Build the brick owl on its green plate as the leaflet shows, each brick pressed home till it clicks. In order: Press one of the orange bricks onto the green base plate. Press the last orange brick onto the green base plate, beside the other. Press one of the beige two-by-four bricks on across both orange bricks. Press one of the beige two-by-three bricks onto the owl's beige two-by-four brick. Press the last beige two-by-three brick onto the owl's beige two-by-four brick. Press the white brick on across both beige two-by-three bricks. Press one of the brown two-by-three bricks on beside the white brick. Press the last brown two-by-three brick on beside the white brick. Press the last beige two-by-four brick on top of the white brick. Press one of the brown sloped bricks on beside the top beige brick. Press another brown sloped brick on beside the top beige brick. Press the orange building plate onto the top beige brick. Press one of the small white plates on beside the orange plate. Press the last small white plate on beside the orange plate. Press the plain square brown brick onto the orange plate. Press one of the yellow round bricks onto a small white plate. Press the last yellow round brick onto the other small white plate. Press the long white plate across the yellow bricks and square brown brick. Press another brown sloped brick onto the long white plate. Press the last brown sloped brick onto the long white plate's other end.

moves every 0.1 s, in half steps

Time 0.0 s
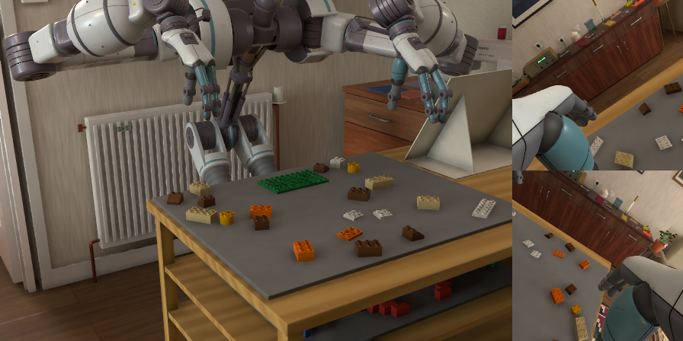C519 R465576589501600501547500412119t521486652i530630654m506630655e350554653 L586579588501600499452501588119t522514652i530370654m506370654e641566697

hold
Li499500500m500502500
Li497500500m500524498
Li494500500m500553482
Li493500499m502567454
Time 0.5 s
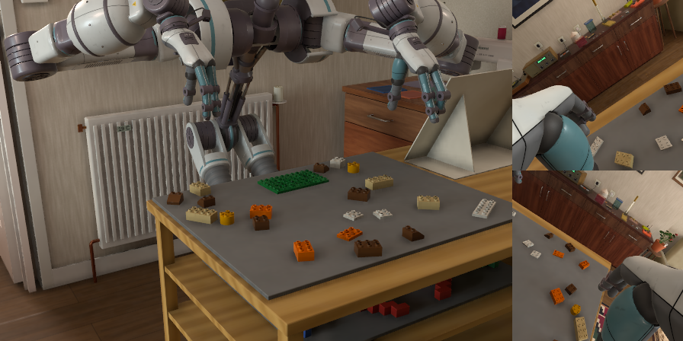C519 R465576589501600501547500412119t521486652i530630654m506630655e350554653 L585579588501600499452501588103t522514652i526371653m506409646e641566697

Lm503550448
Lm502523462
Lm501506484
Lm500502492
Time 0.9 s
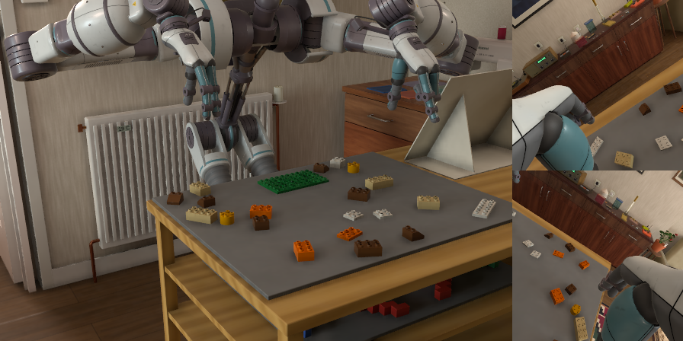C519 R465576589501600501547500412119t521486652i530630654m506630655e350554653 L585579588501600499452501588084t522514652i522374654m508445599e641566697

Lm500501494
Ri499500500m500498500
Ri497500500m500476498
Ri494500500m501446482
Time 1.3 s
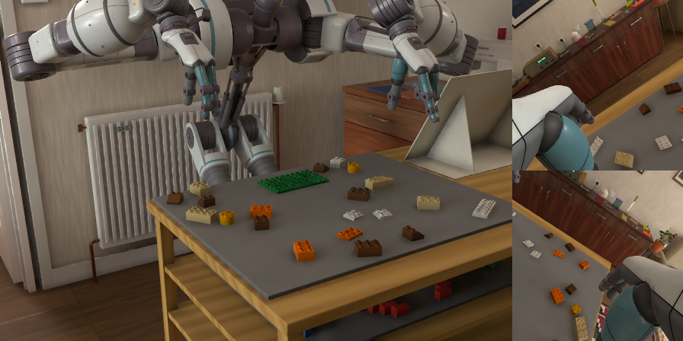C519 R465576589501600501547500412116t521486652i528629654m506616654e350554653 L585579588501600499452501588083t522514652i522374654m508446593e641565697

Ri493500499m502432454
Rm502450448
Rm502477461
hold
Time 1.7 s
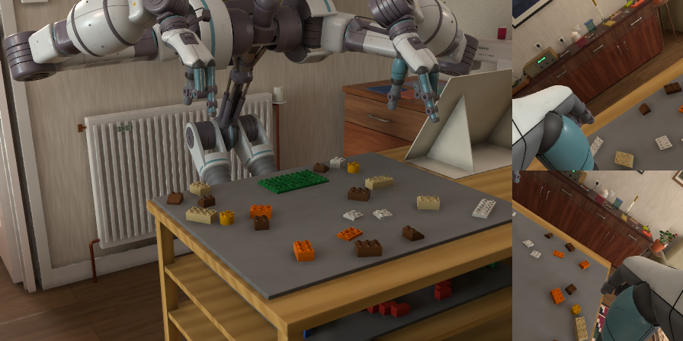C519 R465576589501600501547500412084t521486652i522626654m508556602e350554653 L585579588501600499452501588083t522514652i522374654m508446593e641566697

Rm501498492
Ri499499500m500500494 Li499501500
R500498500t500503501i499496500 L500498500t500497501i499504501
R500496500t500507501i499493500 L500496500t500493501i500507500
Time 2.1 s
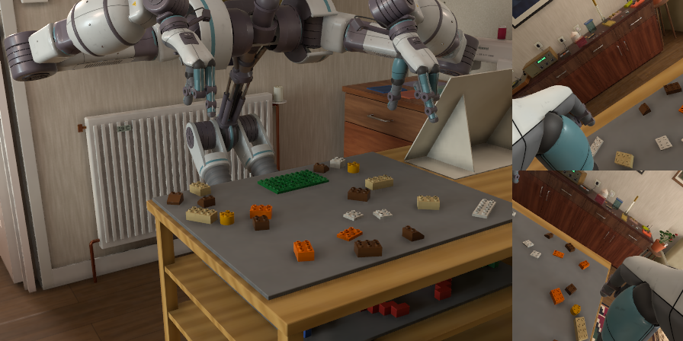C519 R465575589501600501547500412079t522487652i521619656m508555593e350554653 L585579588501600499452501588079t522513652i521379655m508446593e641565697

R500494500t500510501i500493499 L500494500t500490501i500507499
Rt500511501i500493499 Lt500489501i500508499
Rt500510500i500493499 Lt500490500i500508499
Rt500511500i500492500 Lt500489500i500509500
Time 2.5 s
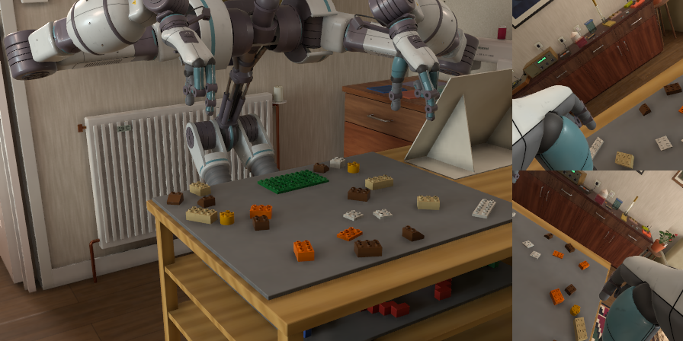C519 R465575589501600501547500412062t522501653i521611655m508555593e350553653 L585578588501600499452501588061t522499653i522390654m508446593e641565697

Rt500511500i500490500 Lt500489500i500510500
Rt500511500i500489500 Lt500489500i500511500
Rt500511500i500489500 Lt500489500i500505500 B499497501
Rt500510500i500495500 Lt500490500i500505500 B498493502
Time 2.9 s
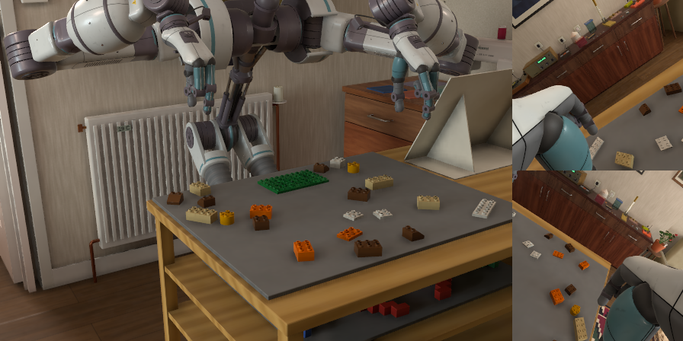C519 R465575589500600501547500412044t522513653i521599655m508555593e350553653 L585578588501600499452501588044t522487653i522400654m508446593e640565697

Rt500499500 L498500500t500501500 B496488503
Rt500506499i501491499m500500498 Lt500495500i501511500m500500497 B495483504
Rt499500500i500498500m500500501 Lt499500500i500502500m500500499 B493479506
Rt500504500m500500501 Lt500496500i500501500 B492476507
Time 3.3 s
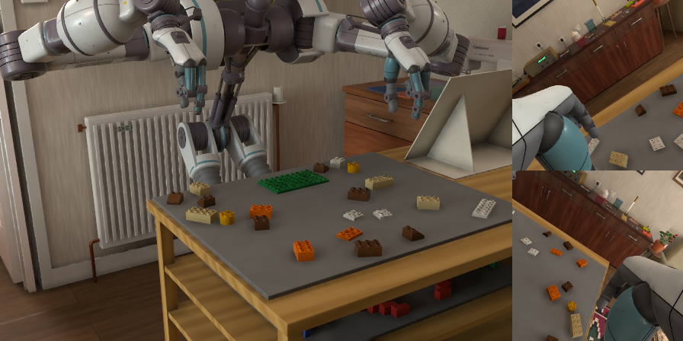C519 R460575587500600501548500412035t521518653i522593654m508554592e344553650 L580578588501600499451501587036t521482653i522406655m508446592e635565697

Rt500502500m500500501 Lt500497500 B491473508
Lm500500501 B491470508
B490467509
B489464509
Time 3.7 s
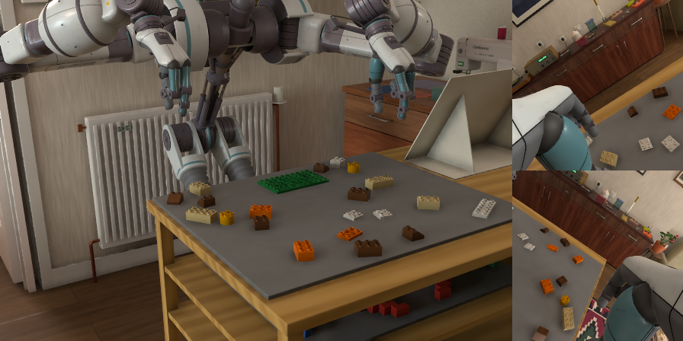C519 R451575584500600501550500414034t521520653i522595655m508554593e334553644 L571578588501600499449501586034t521480653i522405655m508446593e623565698

B488462510
B487461511
B487461511
B488461511
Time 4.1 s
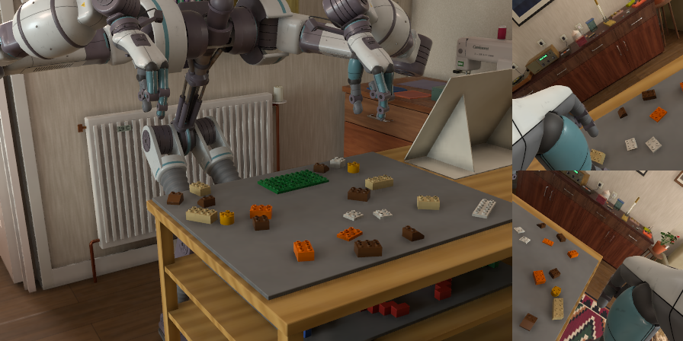C519 R439575579501600501553500415034t521520653i522595655m508554593e321553636 L559578587501600499446501584034t522480653i522405655m508446593e608565699

B488461511
B488461511
B488462510
B489464509
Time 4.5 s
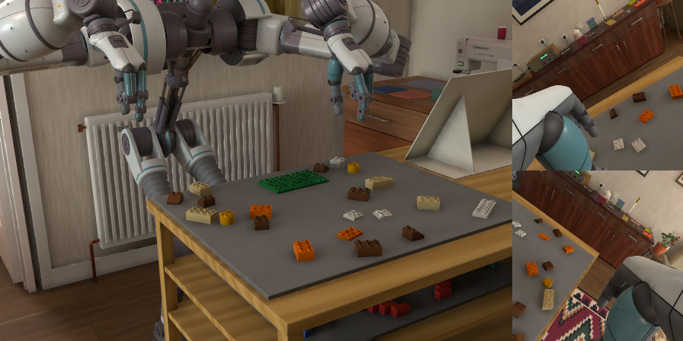C519 R428575574500600501556500417034t521520653i522595655m508554593e309553628 L548578586501600499444501583034t522480653i522405655m508446593e594565700

B489467509
B490470509
B491473508
R502500501 B493476506
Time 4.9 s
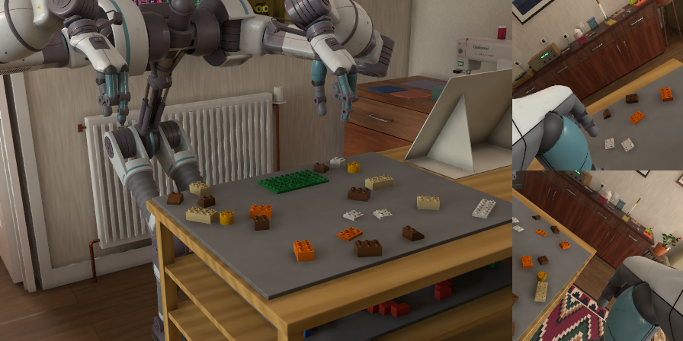C519 R420575571501600501558500418034t521520653i522595655m508554593e299553621 L539578585501600499442501581034t522480653i522405655m508446593e582565700

B494479505
B495483505
B496488504
B497493502
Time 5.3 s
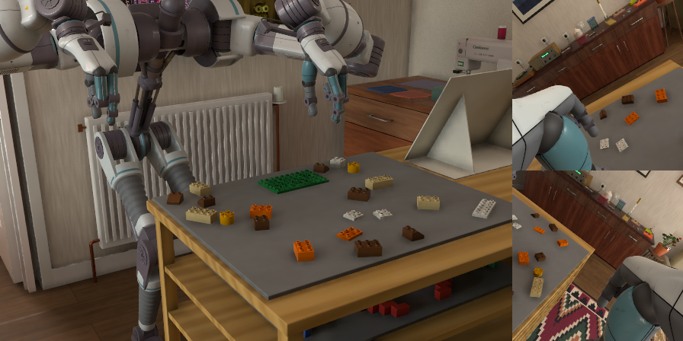C519 R416575568501600501559500419034t521520653i522595655m508554593e293554616 L535578584501600499441501581034t522480653i522405655m508446593e575565700

hold
hold
hold
hold
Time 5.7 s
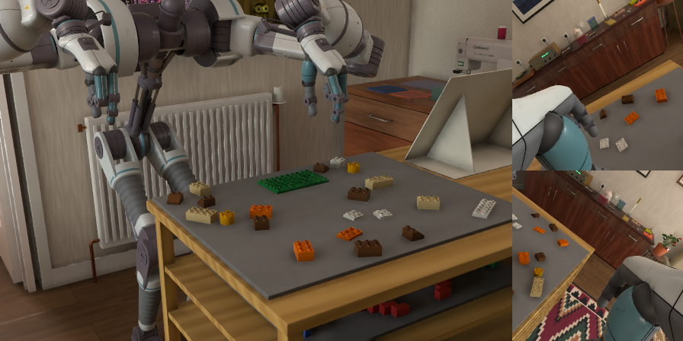C519 R416575569500600501559500419034t521520653i522595655m508554593e293554616 L535578585501600499441501581034t522480653i522405655m508446593e574565700

hold
hold
E507500
E529500
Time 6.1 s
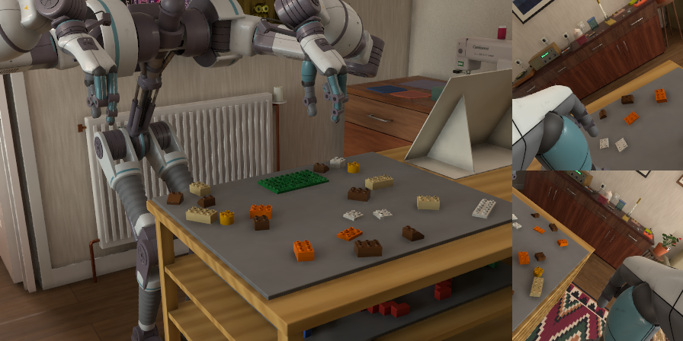C519 R416575569500600501559500419034t521520653i522595655m508554593e293553616 L535578585501600499441501581034t522480653i522405655m508446593e574565700

E558500
E581500
E582500
E561500
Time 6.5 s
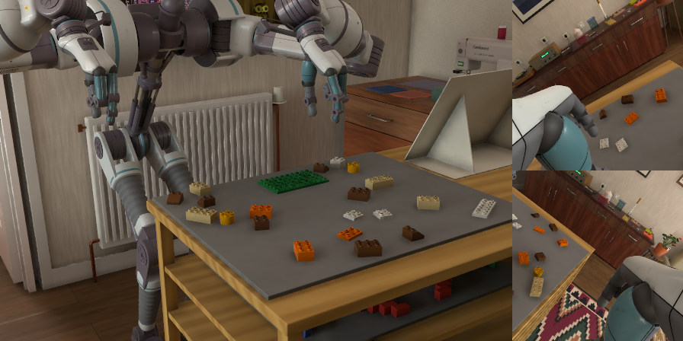C519 R416575569500600501559500419034t521520653i522595655m508554593e292553616 L535578585501600499441501581034t522480653i522405655m508446593e574565700

hold
hold
hold
hold
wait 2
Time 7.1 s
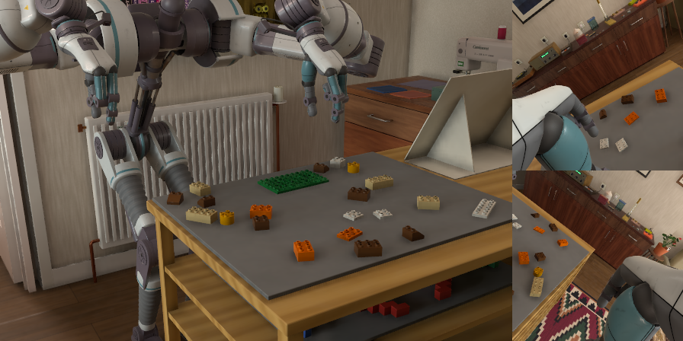C519 R416575569500600501559500419034t521520653i522595655m508554593e292553616 L535578585501600499441501581034t522480653i522405655m508446593e574565700

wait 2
R500502500
R501504498
R503506497501498498500
R504506495503498497500
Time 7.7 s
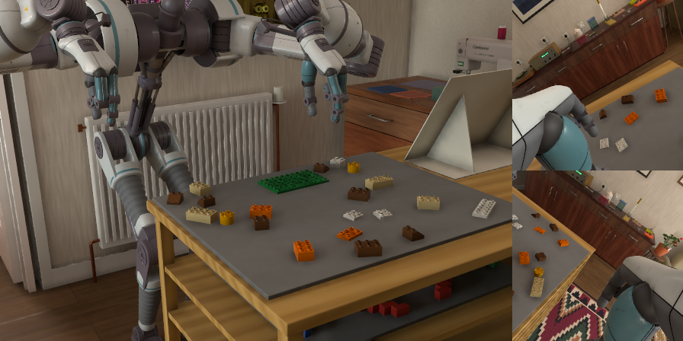C519 R416576568501600501559500419034t521520653i522595655m508554593e293554616 L535578585501600499441501581034t522480653i522405655m508446593e574565700

R504510495503498497500e500514500
R504512495503498497500e504514498
R507514495503498497500e507520495
R508514494504498495500e507522495
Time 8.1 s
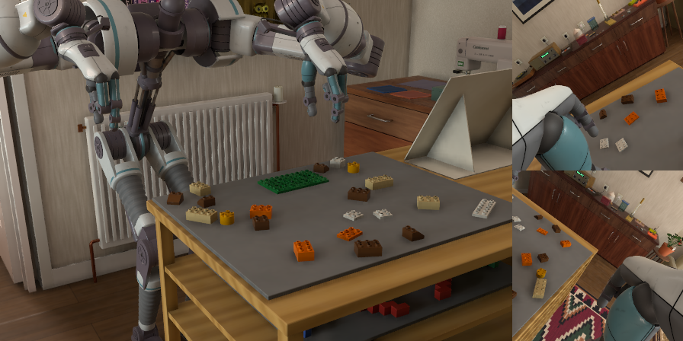C519 R417578567503600503560501420034t521520653i522595655m508554593e293557616 L535578585501600499441501581034t522480653i522405655m508446593e574565700

R511516494504496495500e507520495
R512520492504496495500e507520495
R515520492504494495500e508522494
R517522493505494494500e512526492
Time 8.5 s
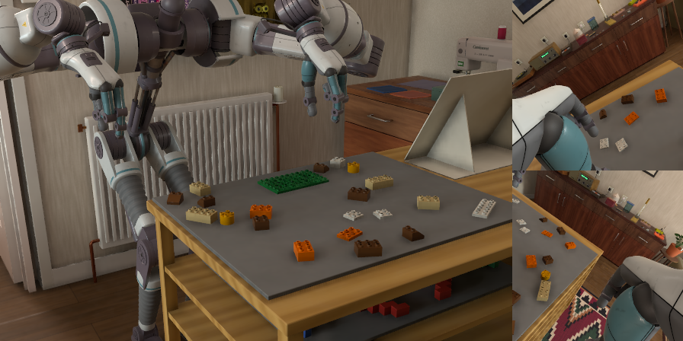C519 R420582566506600507563502423034t521520653i522595655m508554593e294561615 L535578585501600499441501581034t522480653i522405655m508446593e574565700

R521522491505494494500e511528491
R525526493505494494500e516530488
R528526492505492494500e516530488
R531526495504492493500e519528487
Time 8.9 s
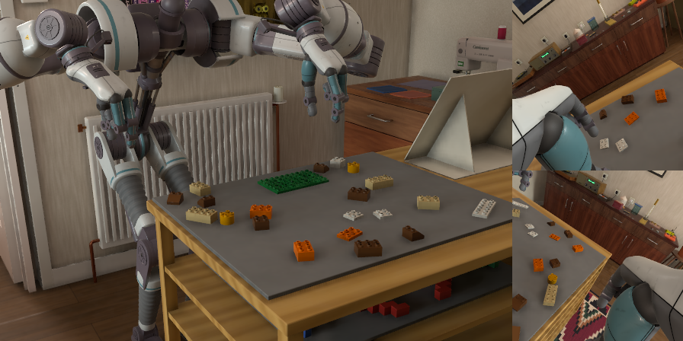C519 R426587565510599511567502426034t521520653i522595655m508554593e297566612 L535578585501600499441501581034t522480653i522405655m508446593e574565700

R534528495504492493500e520526486
R536528495504490493500e520528486
R542528497504488493500e523522483
R547528498504488493500e524522481
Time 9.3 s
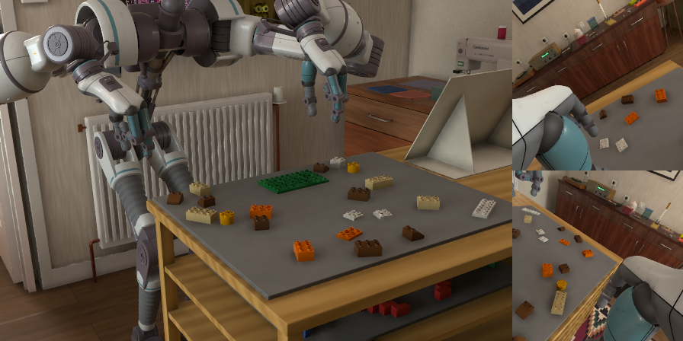C519 R434593564514598515573500431034t521520653i522595655m508554593e302572609 L535578585501600499441501581034t522480653i522405655m508446593e574565700

R548528499505488494500e531518477
R552526501505488494500e531520477
R554526502502488494500e534518476
R557526505501486493500e534514476
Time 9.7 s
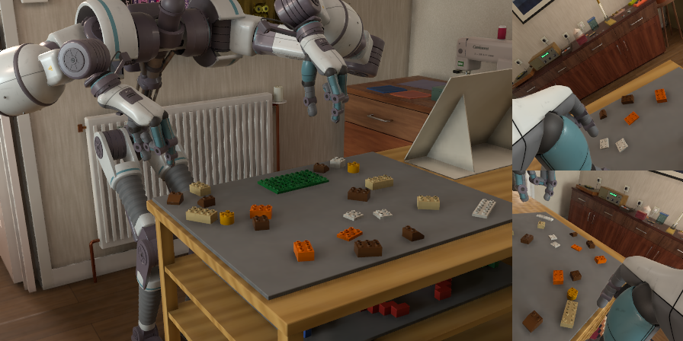C519 R445599565516597519579499439034t521520653i522595655m508554593e309577604 L535578585501600499441501581034t522480653i522405655m508446593e574565700

R559526506501486493500e535510475
R560524507501486496500e541510472
R562522508500486497500e542506470
R563520510498486496500e541500472
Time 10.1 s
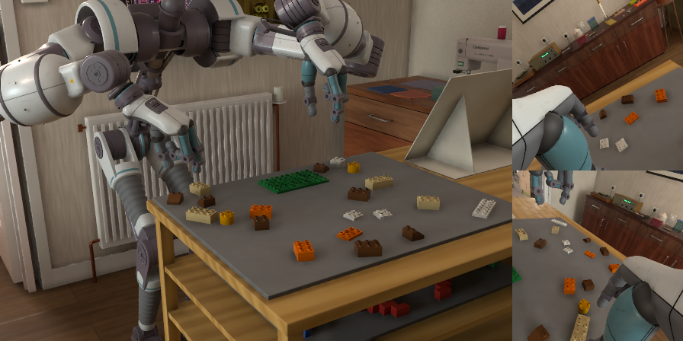C519 R458604566516596521585497447034t521520653i522595655m508554593e318579598 L535578585501600499441501581034t522480653i522405655m508446593e574565700

R563520510498484496500e543496471
R562520511497484497500e543494471
R560520513497486497500e543490471
R559518511496486499500e542490473
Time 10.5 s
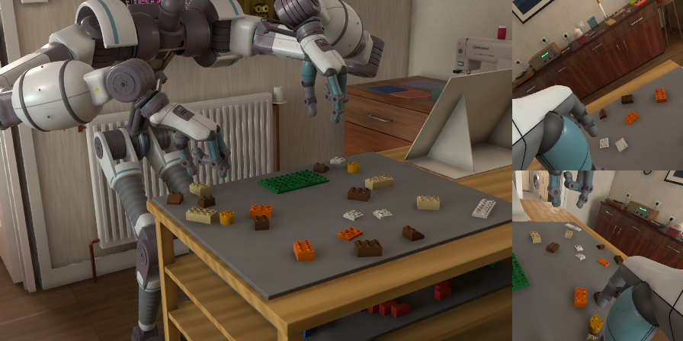C519 R470608569515596521590495456034t522520653i522595655m508554593e327578592 L535578585501600500441501581034t522480653i522405655m508446593e574565700

R556516512496486499500e545484473
R553516512494486500500e544480474
R550516509494486500500e544474474
R547514509493486502500e542474476
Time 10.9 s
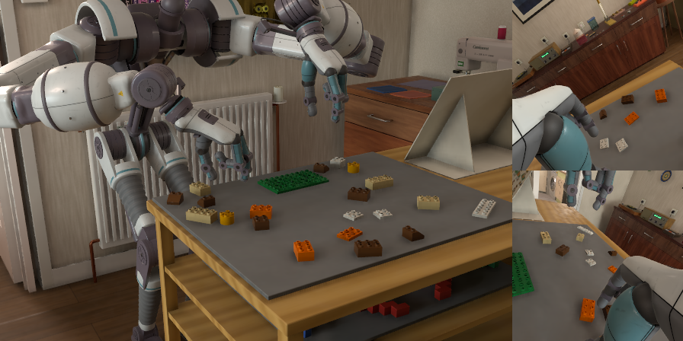C519 R482612571512597519594495467034t522520653i522595655m508554593e337574586 L535578585501600499441501581034t522480653i522405655m508446593e574565700

R543516508493488502500e540474479
R540514506493488502500e538472480
R536512505493490502500e537470482
R533512502492490503500e536472483
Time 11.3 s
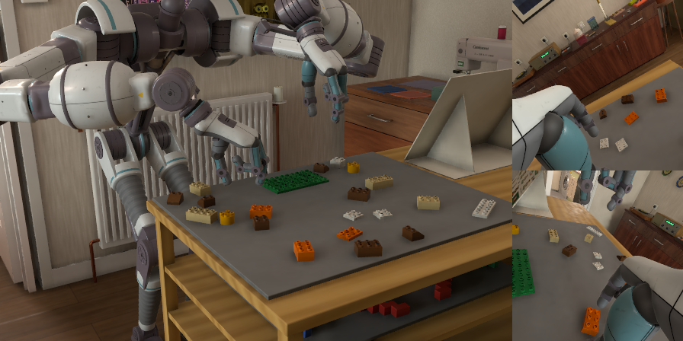C519 R490615572509598515597495476034t522520653i522595655m508554593e345568581 L535578585501600499441501581034t522480653i522405655m508446593e574565700

R528510501492490503500e532468485
R525510498492490503500e530468487
R523508498492492503500e529468488
R520508496492494503500e525468490
